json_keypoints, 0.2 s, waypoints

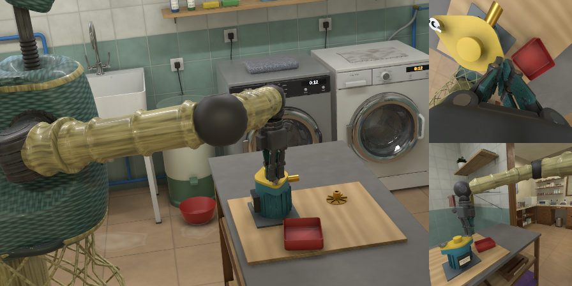R 682 84 179, 0 0 -100, 47 -88 0, 3. Camera 630 -1586 934, -7 93 -36, 100 4 -9
{"arm": {"points": [682.3, 84.2, 299.4, 676.7, 94.3, 179.4, 687.6, 73.7, 179.4]}}

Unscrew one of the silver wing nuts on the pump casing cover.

{"arm": {"points": [682.6, 84.0, 300.0, 674.5, 89.9, 180.0, 690.4, 77.6, 180.1]}}
